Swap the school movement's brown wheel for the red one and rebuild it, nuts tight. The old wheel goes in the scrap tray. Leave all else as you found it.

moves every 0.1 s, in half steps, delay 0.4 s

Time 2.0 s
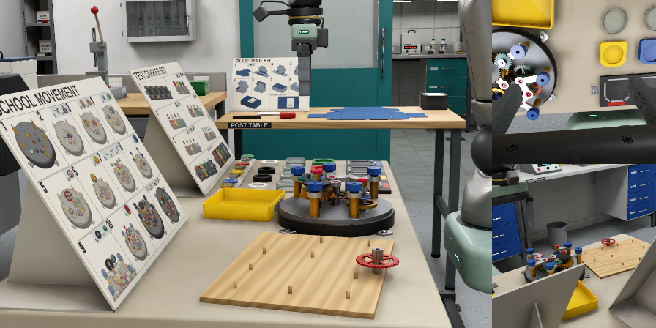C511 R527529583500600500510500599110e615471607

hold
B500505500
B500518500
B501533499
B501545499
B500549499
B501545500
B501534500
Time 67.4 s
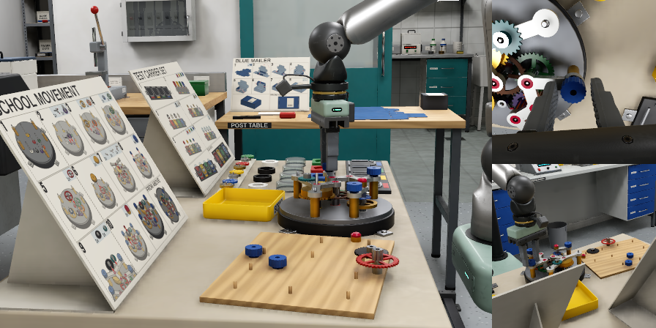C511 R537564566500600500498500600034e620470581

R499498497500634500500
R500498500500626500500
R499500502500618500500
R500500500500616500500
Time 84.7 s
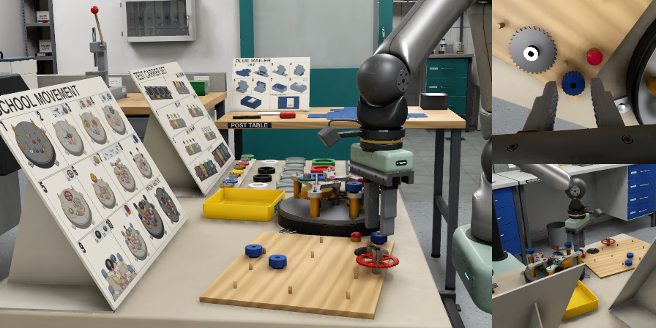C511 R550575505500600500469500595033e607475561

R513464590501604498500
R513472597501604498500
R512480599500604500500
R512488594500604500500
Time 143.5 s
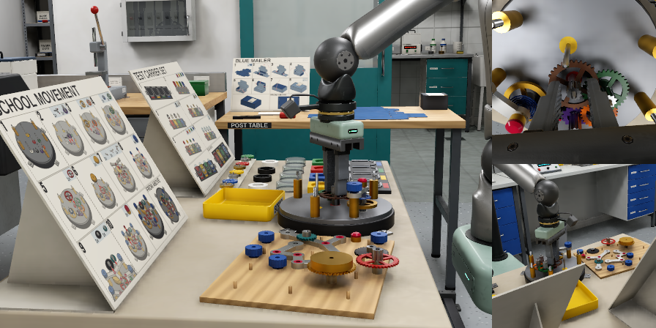C511 R538570544500600500460500592026e615472571

hold
R500496500
R500492500
R500488500
R500484500
R500480500
R500478500
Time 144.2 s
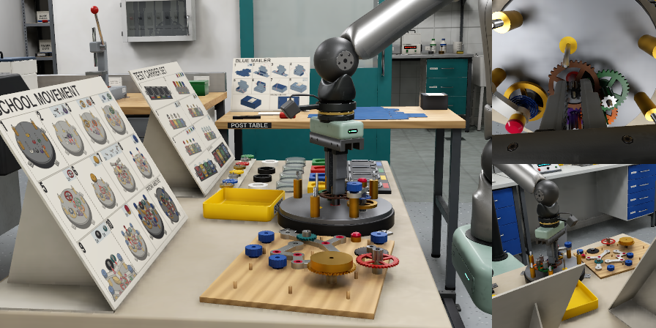C511 R538570544500600500460500592012e615472571

R500476500
R500476500
R500474500
R500472500
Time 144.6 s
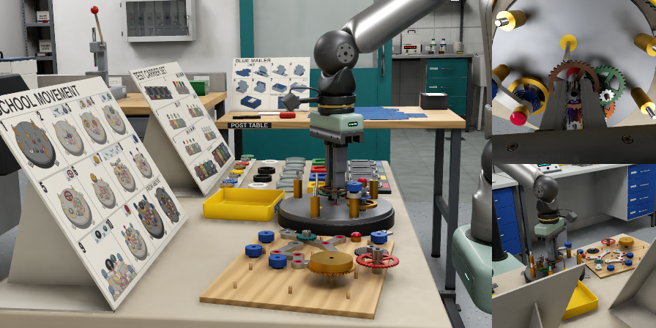C511 R538567544500600500460500592012e616471572

R500468500
R499464502
R491460504
R482462509
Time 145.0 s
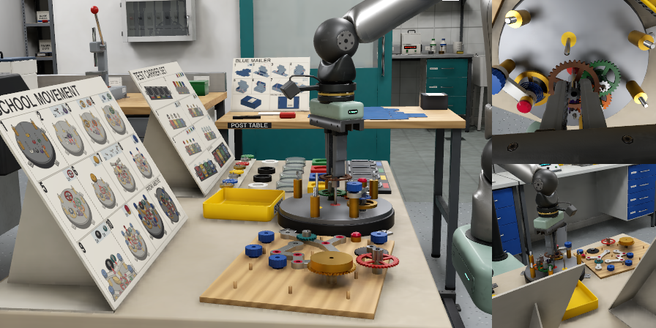C511 R538561544500600500461500592012e617471574

R458474521e480504474
R433488535
R416506540
R411520547
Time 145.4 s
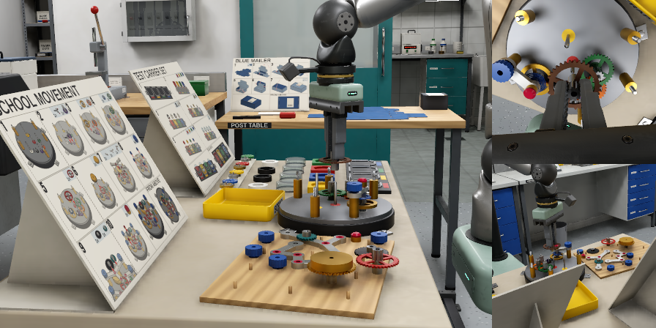C511 R538555545500600500460500592012e619471576

R412534545
R420546542
R438556533
R457562523
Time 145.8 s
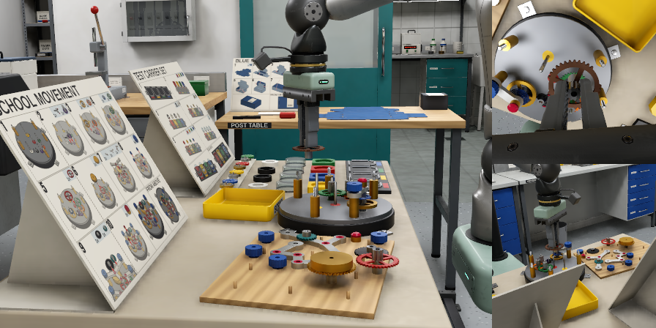C511 R526550550500600500460500592012e611473568

R477552511
R492536503
R500518500
hold
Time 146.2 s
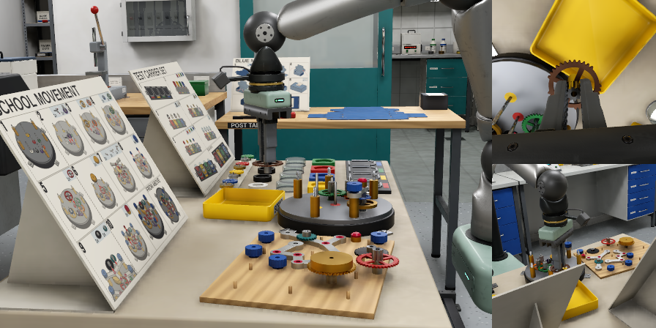C511 R508558560501600500460500592012e594480560

hold
hold
R494502499
R487506498500502500500
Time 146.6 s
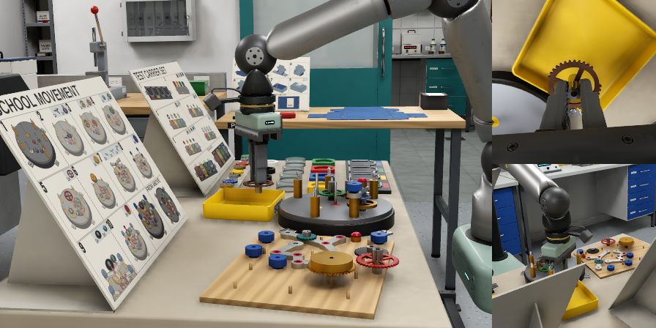C511 R504568562500600500460500592012e590482559

R489518499e488512487
R496526498
R501530498
R501526503
R500518500
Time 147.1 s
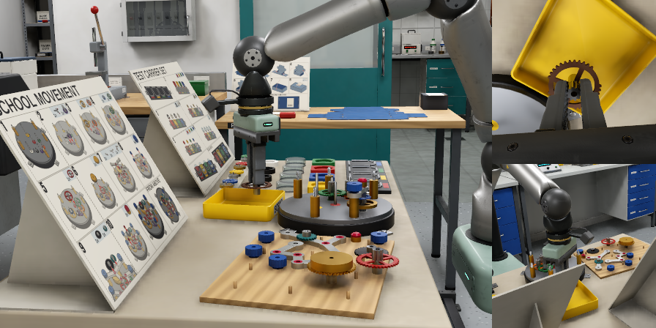C511 R502569561500600500461500592012e588483558

R501512498
R500506500
hold
hold
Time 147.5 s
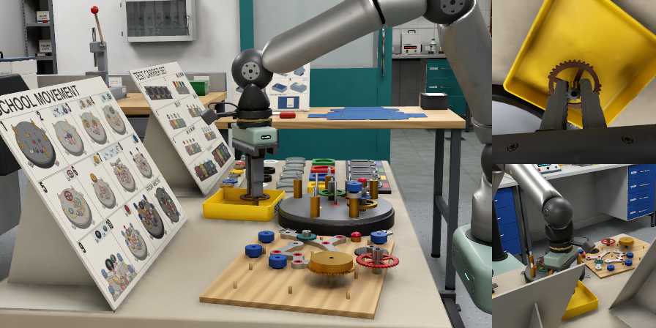C511 R502575561500600500461500592012e587485556

R500500500500500500514
hold
hold
hold
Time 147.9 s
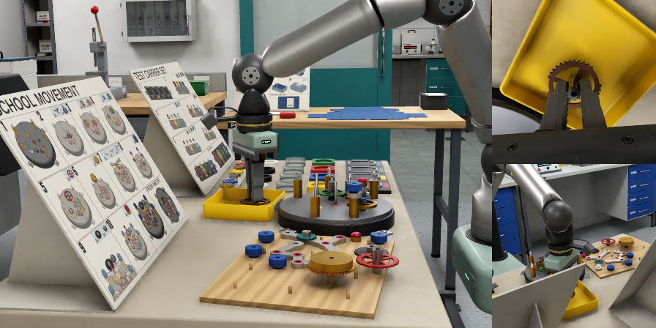C511 R502577561500600500461500592012e586485556

R500498500
R500484500
R500468500
R501454498
R504450493
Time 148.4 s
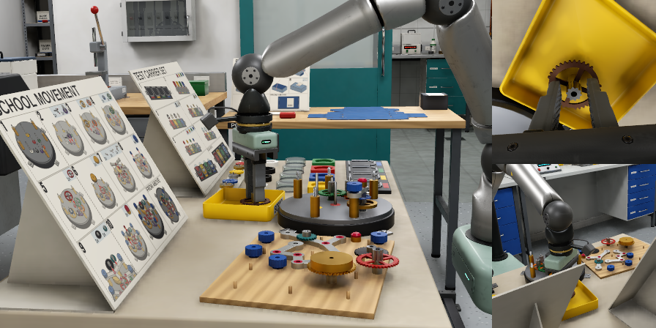C511 R502577561500600500461500592026e586485556

R513460471
R523474447
R534484425
R540488413e535490480
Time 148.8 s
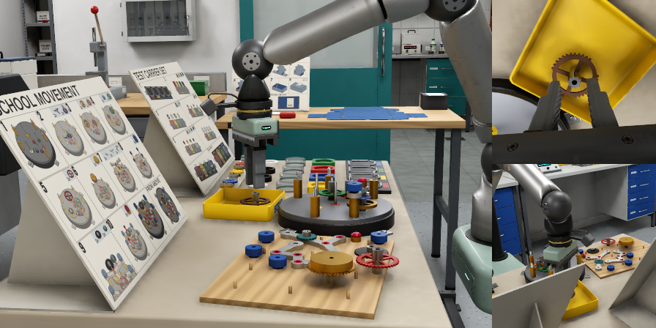C511 R502569561500600500461500592026e588484557

R544492406e534492477
R544496406e531496480
R543498407e528498481
R544500406
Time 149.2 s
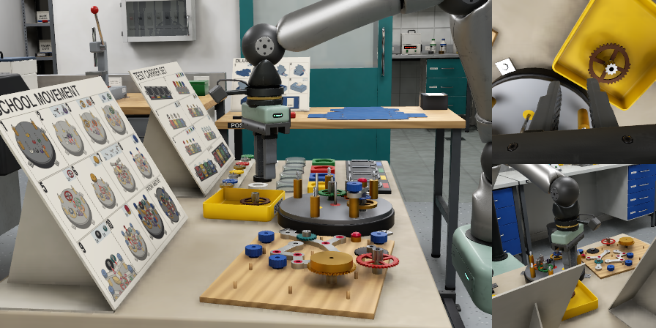C511 R508564548500600500461500592026e594481557

R544502406
R544504406
R542504405
R542504405
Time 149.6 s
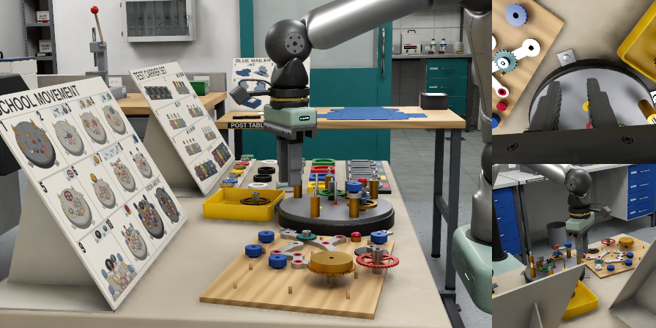C511 R518563527500600500461500592026e601480552

R544506406
R544510406e515516458
R543512407
R542514409
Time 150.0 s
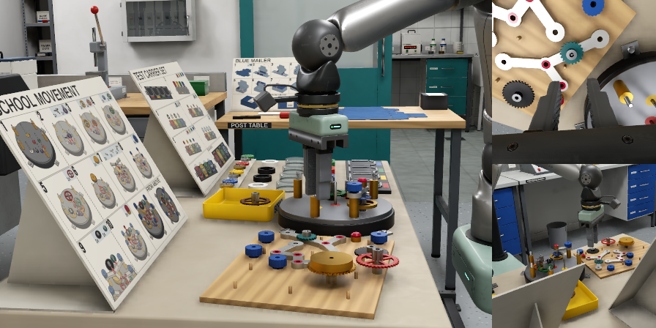C511 R527563509500600500461500592026e605481547

R538514416
R533518427
R521520450
R513518471
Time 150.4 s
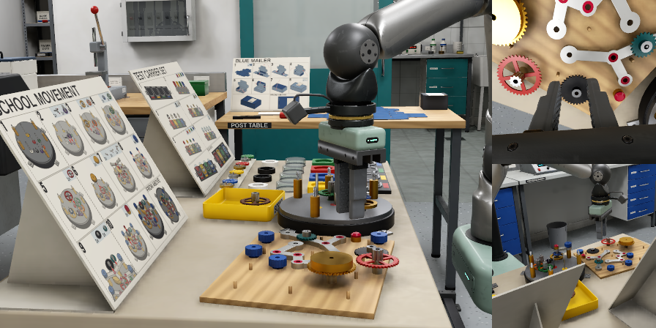C511 R538565486500600500461500592026e608484538

R506510488
R502502496
hold
hold
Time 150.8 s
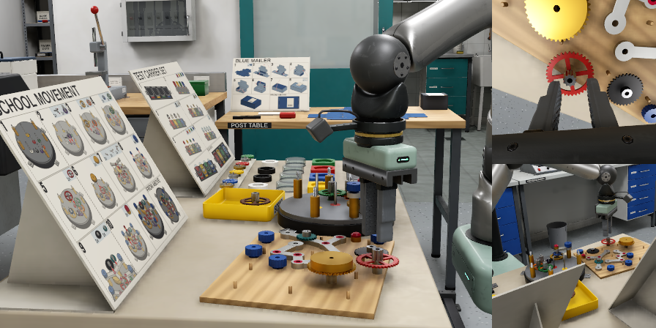C511 R544570472500600500461500592026e609489531

R496512503
R494524504
R495526502
R499520502
R499512502
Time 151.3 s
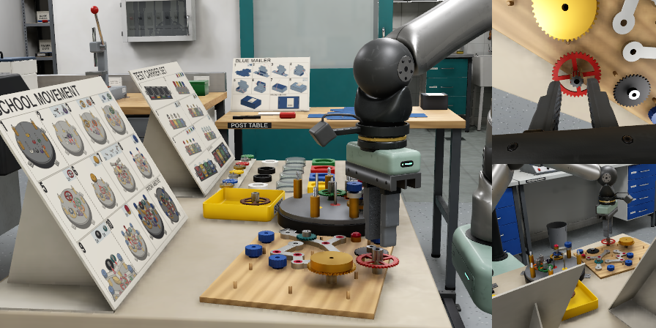C511 R544570471500600500461500592026e610489530

R500506500
hold
hold
R500500500500500500474
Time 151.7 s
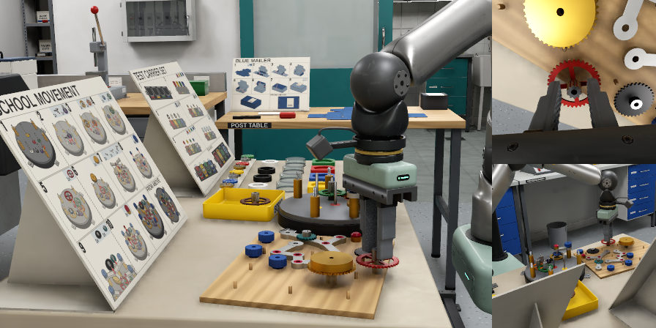C511 R543575472500600500461500592026e609490529

hold
hold
hold
hold
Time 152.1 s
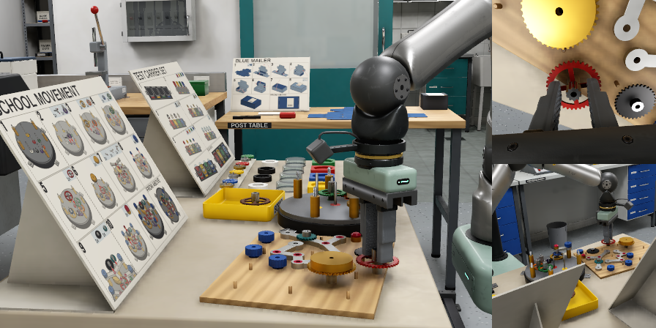C511 R543576472500600500461500592026e608491529

hold
R500484500
R498468504
R499456520
R498450539e514476530
R496448565
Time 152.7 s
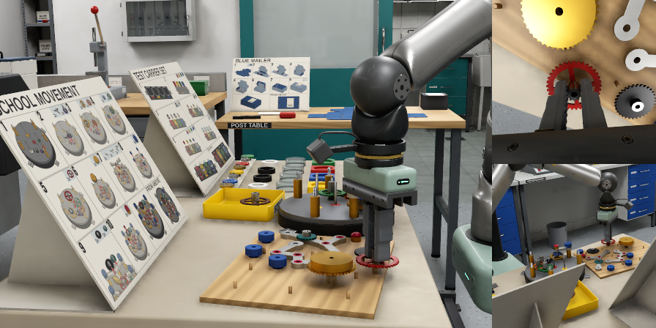C511 R543576472500600500461500592013e608491529

R496454583
R494462596
R493468597
R493472597
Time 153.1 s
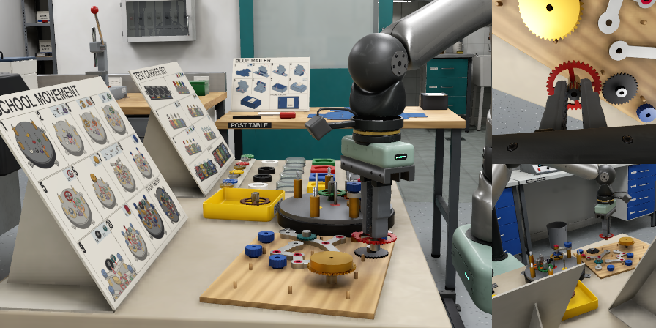C511 R543569474500600500461500592013e610487533

R494474600
R494476600
R494480600
R493484602
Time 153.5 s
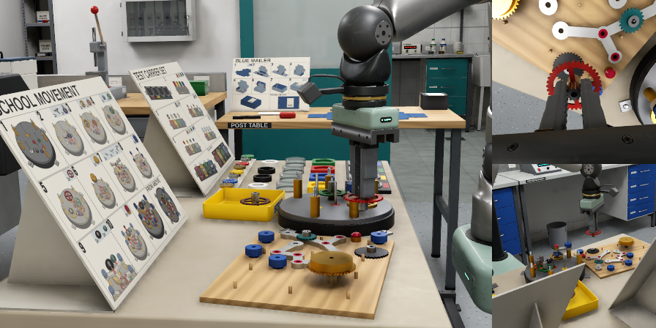C511 R542558496500600500461500592013e613479547

R494488600
R494494596
R493500588
R494514564
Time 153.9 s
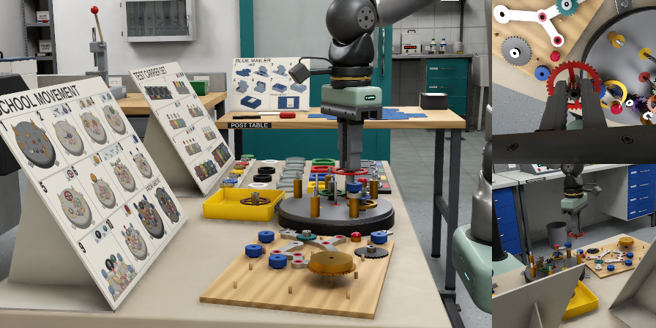C511 R540553518500600500461500592013e616473562

R499526538
R499530515
R500528504
R500518500
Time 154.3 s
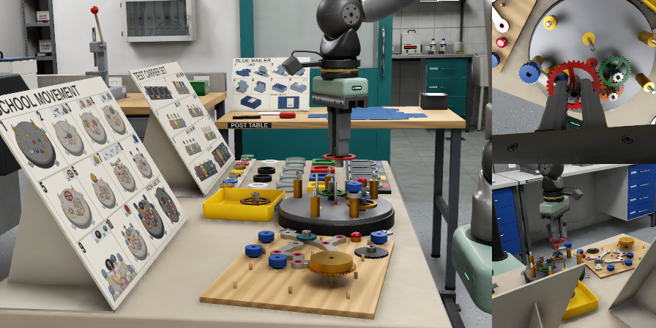C511 R538552537500600500461500592013e619471574

hold
hold
R498510499
R498524499
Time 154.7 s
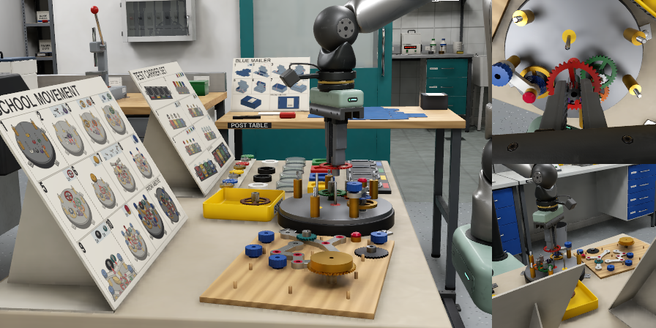C511 R538558544500600500461500592013e618471574

R500534500e494504481
R502538501
R500536500
R500528500
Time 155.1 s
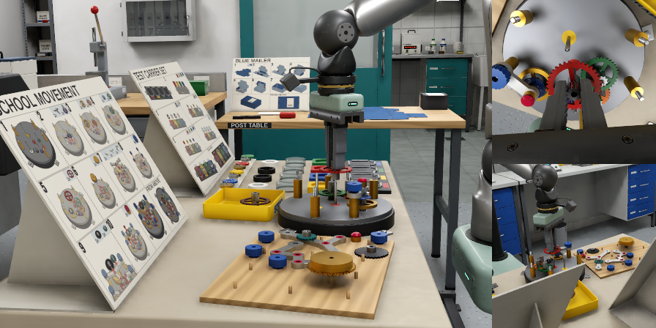C511 R538560544500600500461500592013e618471574

R500518500
R500512500
R500506500
hold
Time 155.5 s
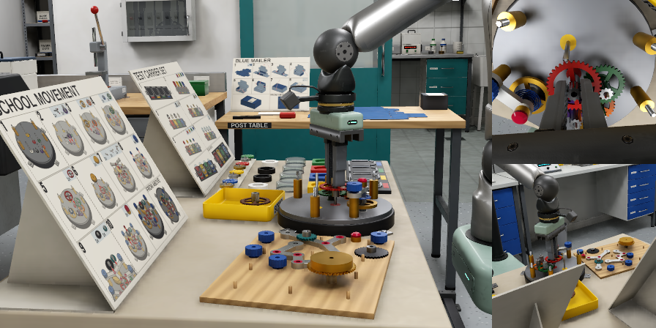C511 R538567544500600500461500592013e616472570

hold
R500500500500500500513
hold
hold
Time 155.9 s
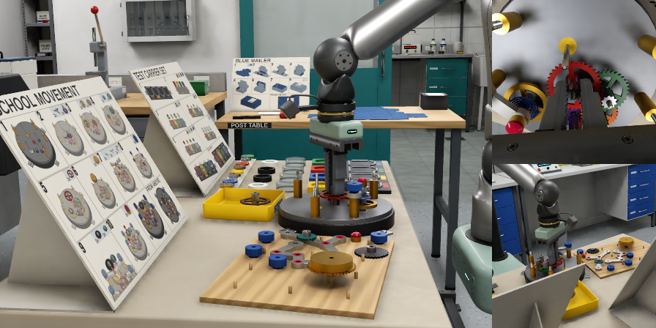C511 R538571544500600500461500592013e615472568

hold
R500490500
R500474500
R501458498
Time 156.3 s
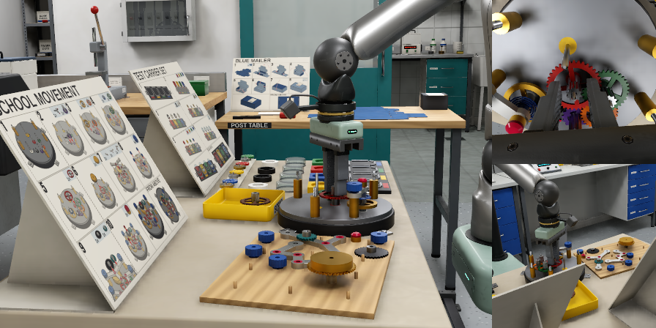C511 R538571544500600500461500592026e616472568

R500448496
R498452479500498500540
R492470451500498500540
R488488422500500500536
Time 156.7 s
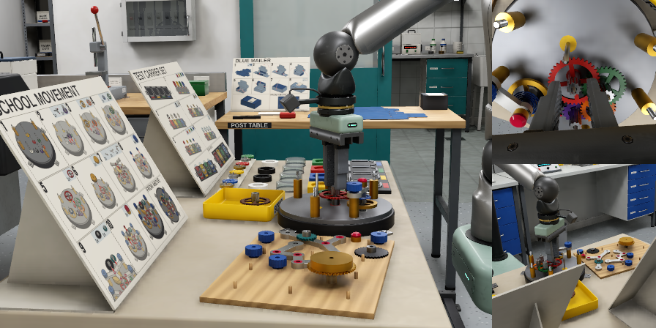C511 R538567544500600500461500592026e616472570

R487498403
R485502393e477522423
R484506391
R484510391
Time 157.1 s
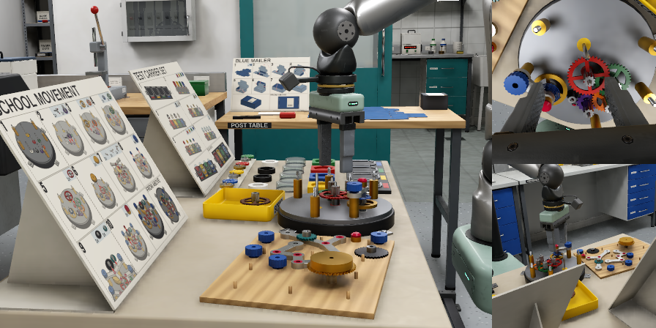C511 R537558537500600500461500592066e617471570

R483512392
R484514391
R486516392
R485518393e472550427
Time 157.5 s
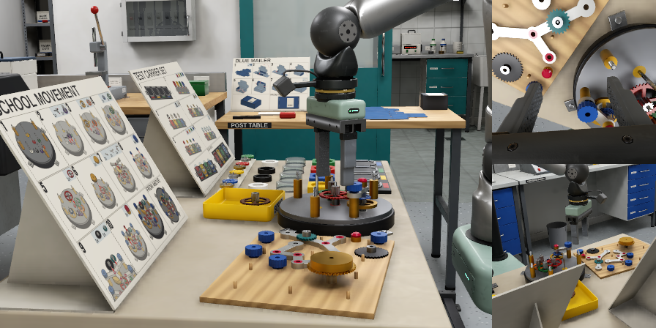C511 R534559513500600500461500592067e612476555

R485520393e472556427
R487524399
R486528410
R488526431
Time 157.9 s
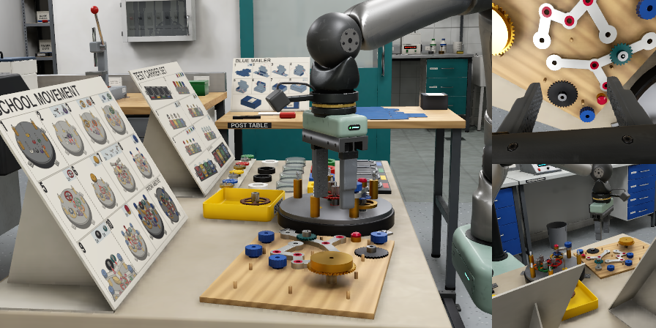C511 R530562489500600500461500592067e606485539

R491524455
R496516478
R500508491500498500500
R501502498
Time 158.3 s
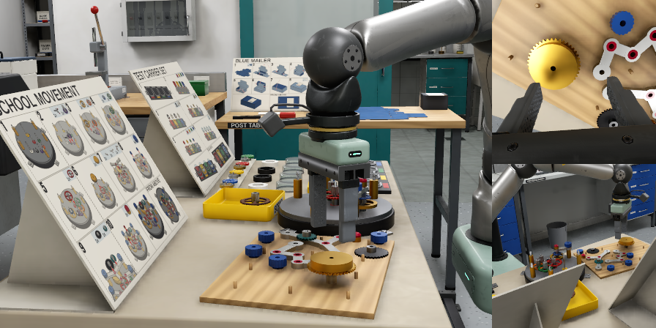C511 R528566470500600500461500592067e599498524

hold
hold
R500510500
R500520500
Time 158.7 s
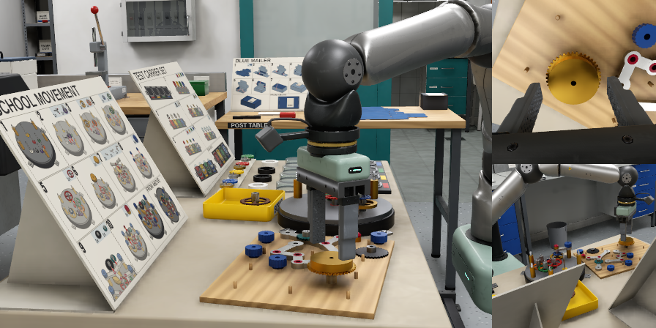C511 R527570463500600500460500592067e597503520

R500520500
R500514500
R500510500
R500506500
hold
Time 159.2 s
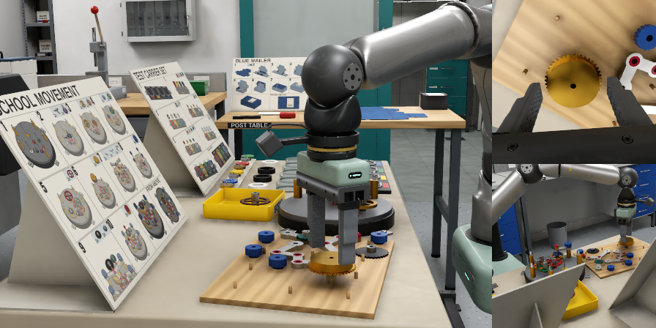C511 R527572463500600500460500592067e596503520

hold
R498500499500500500460
R498500499500500500460
R500500500500500500460
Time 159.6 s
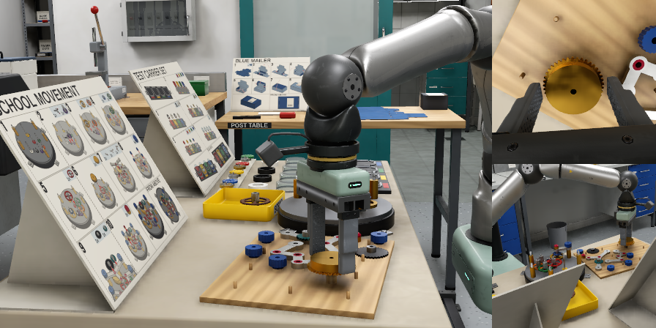C511 R527575463500600500460500592067e596503520

R500500500500500500490
R500500500500500500490
R500500500500500500490
hold
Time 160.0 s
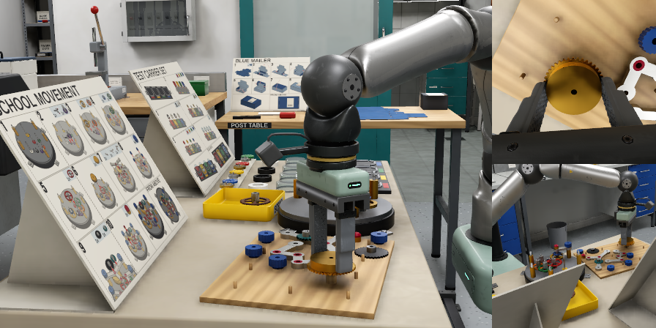C511 R527575463500600500460500592055e596504520

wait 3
R500484500
R500464504
R502442523
R501432546
R504436572
R504448589e530444551
R504458601e532446557
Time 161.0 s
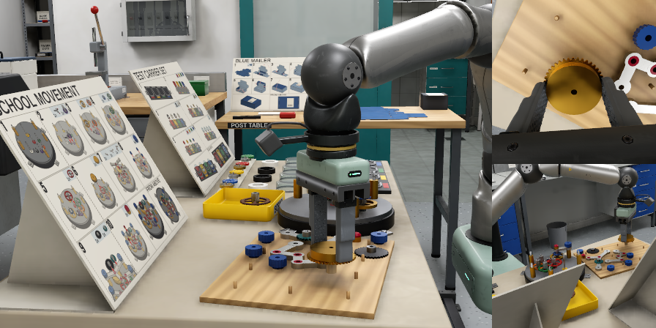C511 R527570464500600500460500592055e596503521

R503464603e527450561
R503470607e525454565
R504476606e524458564
R503480607e524464564
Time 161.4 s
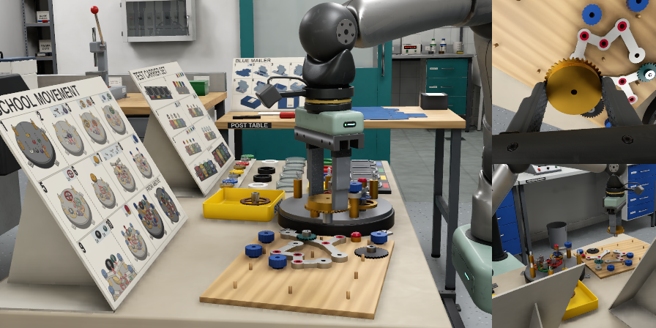C511 R527557481500600500460500592055e601492530

R503484607
R505488608
R506492607
R504498598500502500500
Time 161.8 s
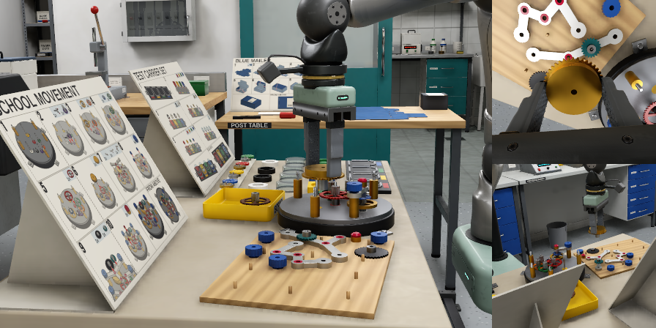C511 R528552504500600500460500592055e607481545

R503504587
R503510560
R501512534
R499508515
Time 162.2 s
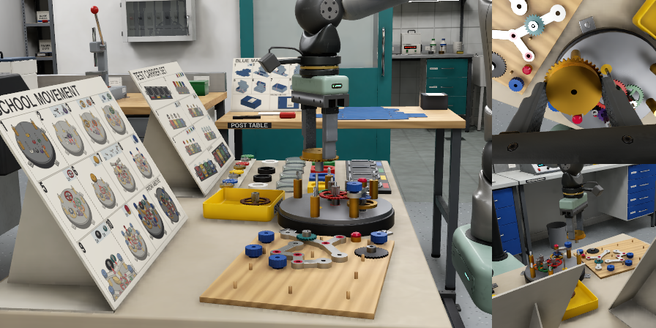C511 R529550525500600500460500592055e611475559

hold
hold
hold
R501510498
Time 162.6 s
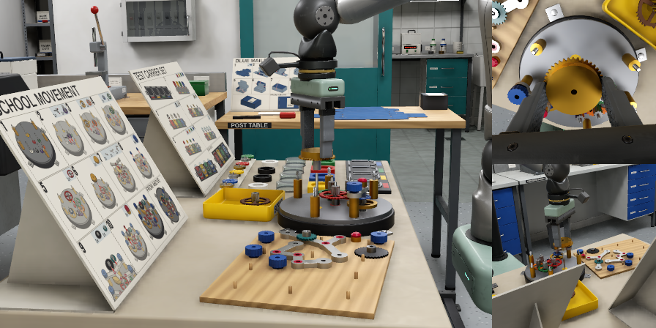C511 R529552540500600500461500592055e613473566

R501524498
R500534500
R500538500
R500542500
R500540500e492506480
